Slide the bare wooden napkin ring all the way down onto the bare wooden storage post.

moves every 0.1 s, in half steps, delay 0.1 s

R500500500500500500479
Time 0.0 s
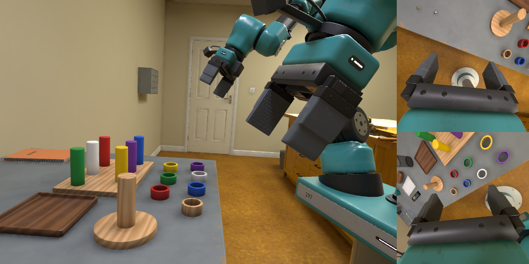C509 R511497442452587490545534583094 L523512322451587499485493599094

R499504494502500500500
R500510486504498503500
R500522470505494505500
R499534455509490507500
R497548439513486508500
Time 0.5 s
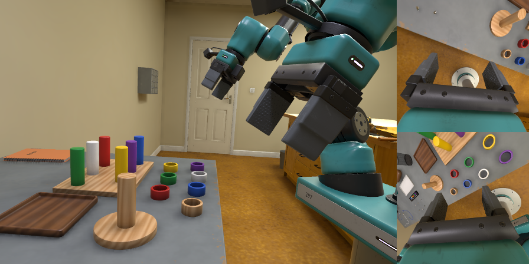C509 R511501438450586492541532585073 L523512322451587499485493599094

R497556425517484511500
R498562417518484513500
R499564415518482515500
R498564417518482513500
R497564415518482513500
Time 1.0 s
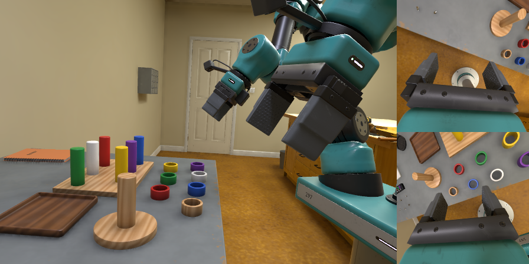C509 R510516417442581498525520595073 L523512322451587499485493599094

R494564416518482513500
R494568420518484513500
R491574428516484513500
R485574441516484513500
R482570457513486510500
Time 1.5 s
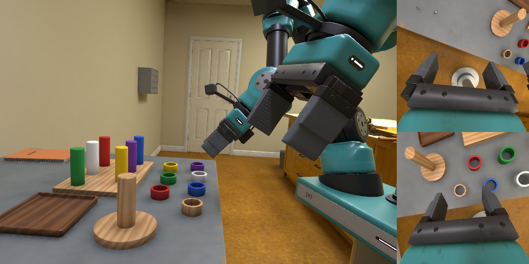C509 R508535396432574501508505600073 L523512322451587499485493599094

R482560473507492507500
R486546488504496503500
R488530496
R494516501
hold
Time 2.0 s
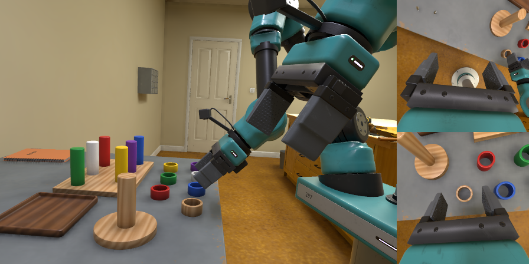C509 R504548390429571502502500600073 L523512322451587499485493599094

R500500500
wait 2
R500502500
R498508500
R494516499
R488528498
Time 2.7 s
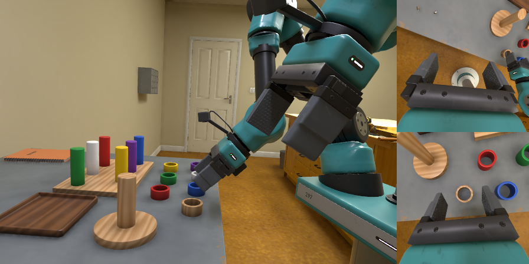C509 R503550390429571501502500600073 L523512322451587499485493599094

R486540498
R486544498
R486544498
R490538501
R496530499
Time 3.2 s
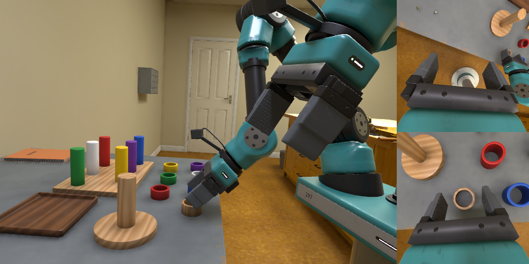C509 R500560390429571502502500600073 L523512322451587499485493599094

R498522500
R498514500
R498506500500500502500
R500502500
hold
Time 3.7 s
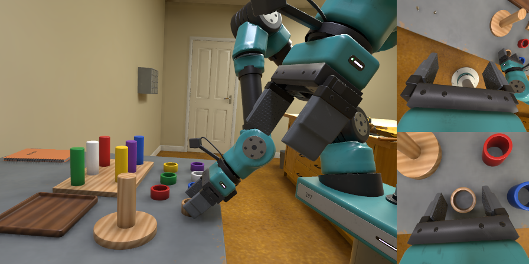C509 R499565390429570501502500600073 L523512322451587499485493599094

R500500500500500500460
R500500500500500500460
R500500500500500500460
R500500500500500500460
R500500500500500500460
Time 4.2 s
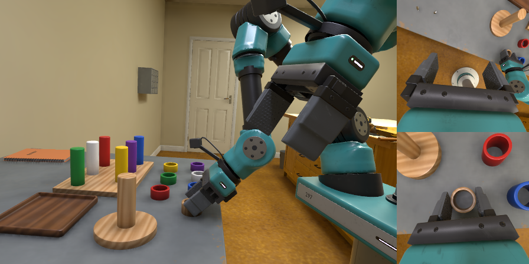C509 R499565390429570501502500600050 L523512322451587499485493599094

R500500500500500500490
R500500500500500500490
R500500500500500500490
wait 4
R496490497
R493478493500498500500
R487460490500496500500
R482444487500494500500
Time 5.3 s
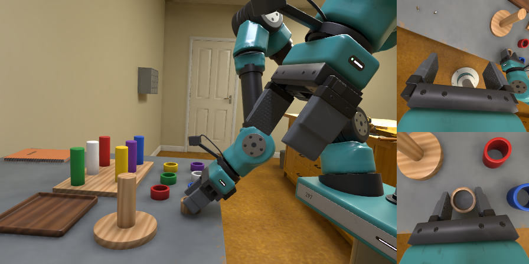C509 R498562389429570501501500600049 L523512322451587499485493599094

R475426480500492498500
R469414475500492498500
R462408470500492500500
R456414467500490502500
R447422460500490502500
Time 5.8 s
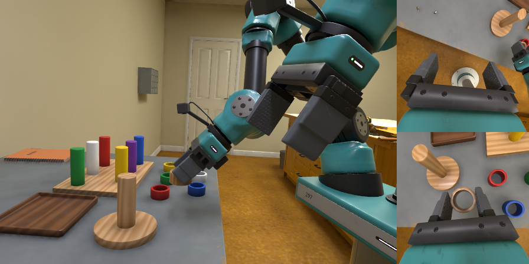C509 R491542383430571496495500600049 L523512322451587499485493599094

R440436455500490500500
R435462448500492500500
R433488448500492500500
R442508457
R456514469500498502500
